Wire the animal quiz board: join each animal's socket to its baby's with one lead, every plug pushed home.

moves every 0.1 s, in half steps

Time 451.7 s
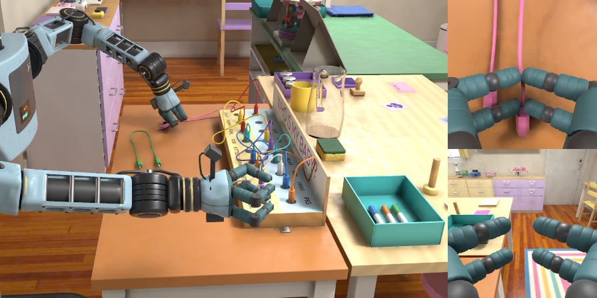C525 R526617460599500510510500401019t519482609i519518609m481518609r481482609e399599434 L465670663532593518548500412000t519507610i519492610m481491609r481509609e380597684

L498494501
L498490501
L498480501
L498474501
L498478501
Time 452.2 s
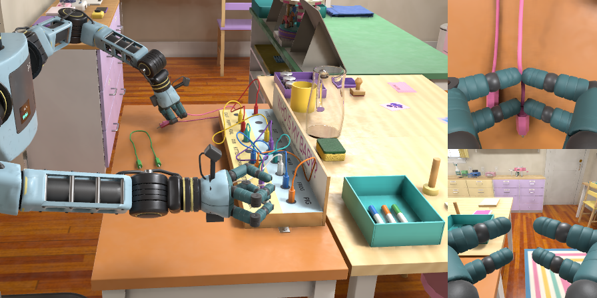C525 R526617460599500510510500401019t519482609i519518609m481518609r481482609e399599434 L465667663532593518548500412000t519507609i519492610m481492609r481509609e380597684

hold
hold
hold
hold
L500454500497504497500i500512491m500512491r500488491
L502412499496510493500t500492493i500513490
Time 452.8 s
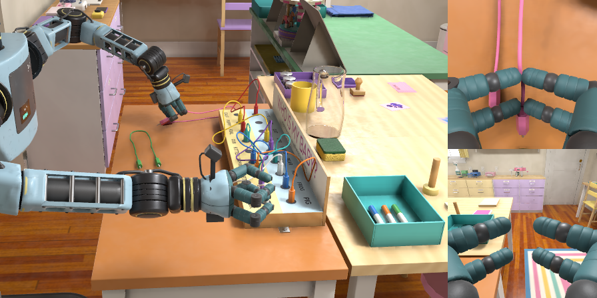C525 R526617460599500510510500401019t519482609i519518609m481518609r481482609e399599434 L465663663533593517547499412000t519507609i519492610m481492609r481508609e379597685

L509382504492518486500r500487491
L518382506490526478500m500513490
L532392510488530470500
L547404512489532466500
L560416515490530463500
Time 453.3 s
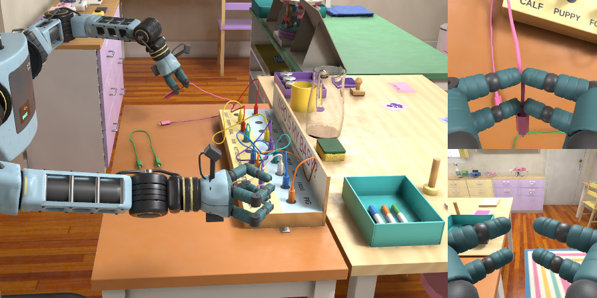C525 R526616460599500510510500401019t519482609i519518609m481518609r481482609e399599434 L470643664548587504531488406000t519506609i519492609m481492609r481508609e371597686

L571426516494528460500
L577438519496526460500
L579446518497524457500
L577456517498522455500
L574464515500520454500
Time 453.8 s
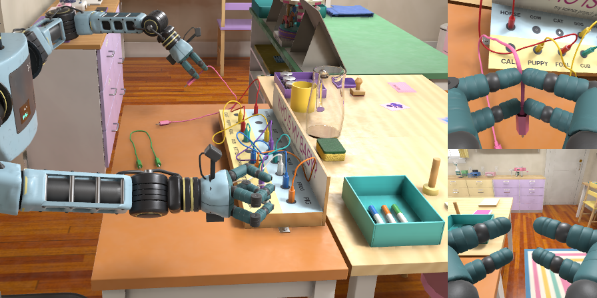C525 R526617460599500510510500401019t519482609i519518609m481518609r481482609e399599434 L488629667572568489506478403000t519506609i519492609m481492609r481508609e372596686

L572474514502518452500
L569484511504516451500t500492494
L565492510504514451500
L560498509506510451500
L558502507506506451500
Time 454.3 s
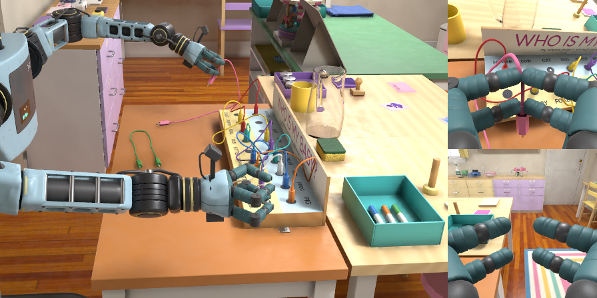C525 R526617460599500510510500401019t519482609i519518609m481518609r481482609e399599434 L502625669589542482489482402000t519506609i519492609m481492609r481508609e376597685

L555506504506502451500e535508493
Re502498501 L552506501506496451500e545492490
L548506500508488452500e552486486
L539506500511480456500
L531510500513474461500
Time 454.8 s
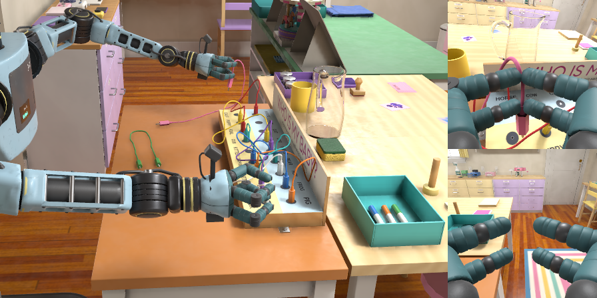C525 R526617460599500510510500401019t519482609i519518609m481518609r481482609e399600434 L513625669599512488489491401000t519506609i519492609m481492609r481508609e385596683

L519522501515466471500e549498483
Re502496501 L510542499515462479500e549516483
Re504496499 L502576499513468488500e543540484
L498598501509478495500e541552483
L496584501
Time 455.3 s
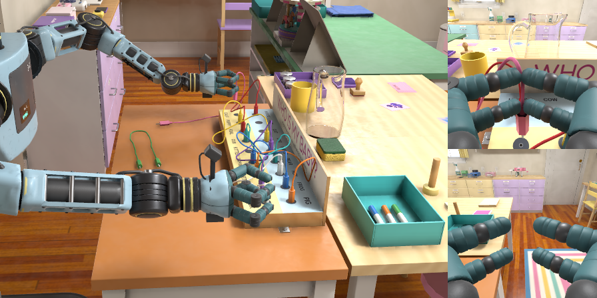C525 R526617460599500510510500401019t519482609i519518609m481518609r481482609e399599434 L515635670600500509509500400000t519506609i519492609m481492609r481508609e394600680

L498548499
L498516499
hold
hold
hold
L505504503
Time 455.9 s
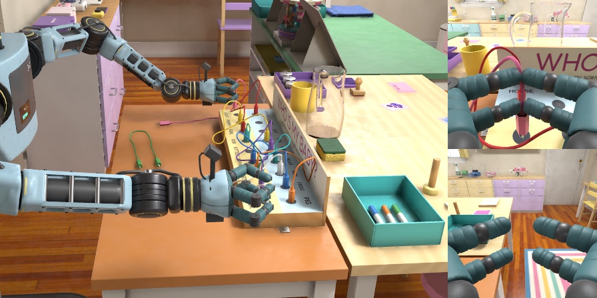C525 R526617460599500510510500401019t519482609i519518609m481518609r481482609e399599434 L515641670599500511511500401000t519506609i519492609m481492609r481508609e395603679

L509510504
L511514503
L509512504
L507510502
L504510501
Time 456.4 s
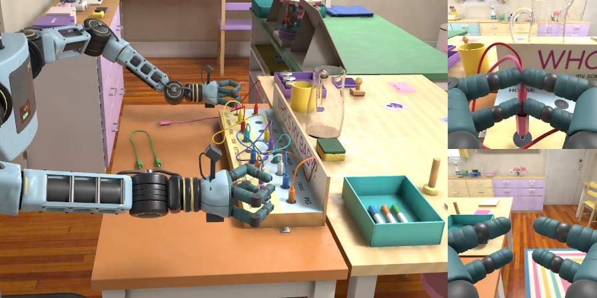C525 R526617460599500510510500401019t519482609i519518609m481518609r481482609e399599434 L517644671599500510510500401000t519506609i519492609m481492609r481508609e398604678

L502510501
L502510501
L500510500
L496510499
L491512496
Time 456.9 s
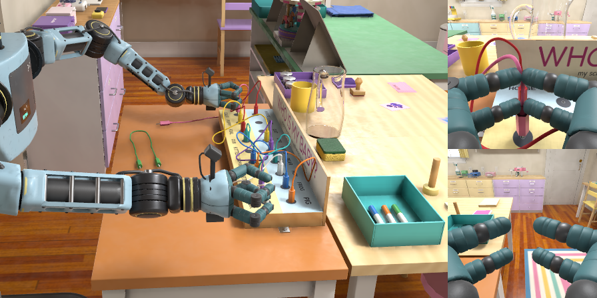C525 R526617460599500510510500401019t519482609i519518609m481518609r481482609e399599434 L518646671599500510510500401000t519506609i519492609m481492609r481508609e399605677

L491514496
L491518498
L496518499
L496522499
L498526501
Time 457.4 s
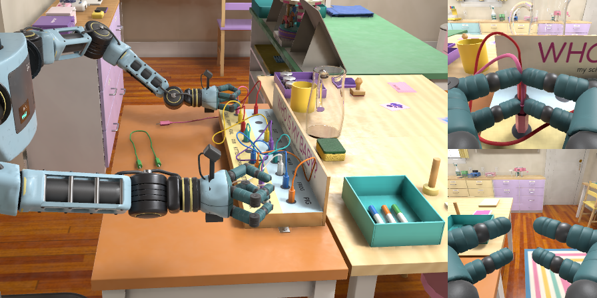C525 R526616460599500510510500401019t519482609i519518609m481518609r481482609e399599434 L517648670599500511511500401000t519506609i519492609m481492609r481508609e399606677

L498528501
L498524501
hold
hold
hold
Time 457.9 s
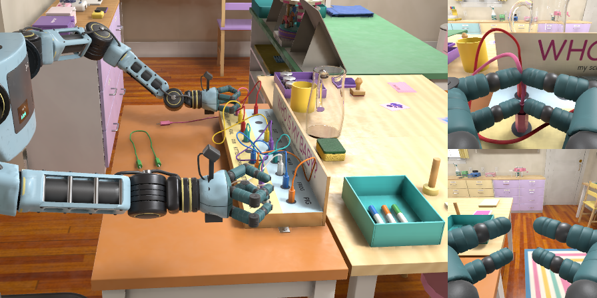C525 R526616460599500510510500401019t519482609i519518609m481518609r481482609e399599435 L517649670599499511511501401000t519506609i519492609m481491610r481508610e400607676

L498510501
L496500501m500513490r500488490
L498498501t500497496i500507493m500508493r500492493
Lt500505499i500498498m500499497r500502497
Lt500510500i500491500m500492499r500508499
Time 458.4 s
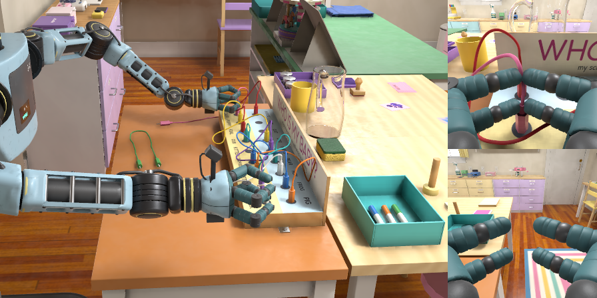C525 R526617460599500510510500401019t519482609i519518609m481518609r481482609e399599435 L517649670599500510510500401001t519509608i519491608m481490609r481510609e399606677

Lt500511501i500490501m500491500r500509500
Lt500509501i500491501m500491500r500509501
L496498501t500504500i500496500m500495500r500504500
Lt500501500m500499500
Lt500499500
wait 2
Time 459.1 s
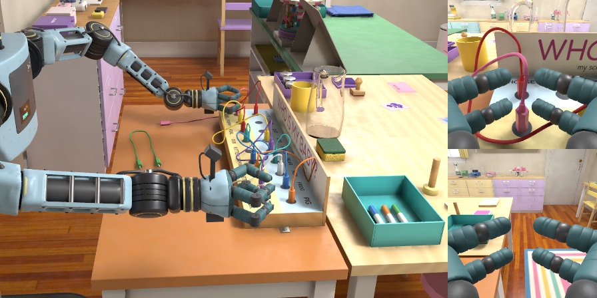C525 R526617460599500510510500401019t519482609i519518609m481518609r481482609e399599434 L517649670599500510510500401020t519518609i519482609m481482609r481518609e399606677

L489496499
L479490499
L469478502
L466462503498502501500
L472436503491510506500
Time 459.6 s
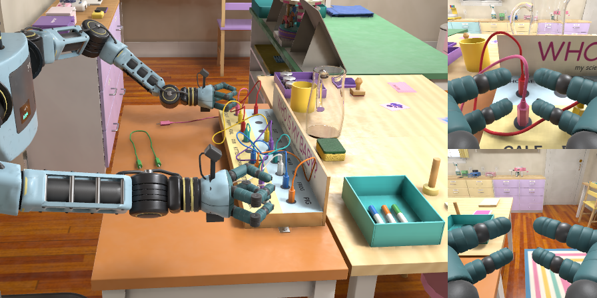C525 R526617460599500510510500401019t519482609i519518609m481518609r481482609e399599434 L513646670599500510510500401019t519518609i519482609m481482609r481518609e395605679

L480416501484520517500
L477416498476532527500
L465434495470538537500
L443458488469542546500
L423474483470540551500
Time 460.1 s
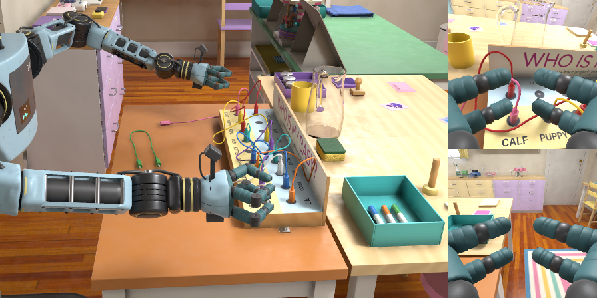C525 R526617460599500510510500401019t519482609i519518609m481518609r481482609e399599434 L508633670598516493495487401019t519518609i519482609m481482609r481518609e381599684

L405484478474538557500e431488512
L397490478480532563500e438502508
L392496483487524570500
L395498493492518572500
L399496500501510574500
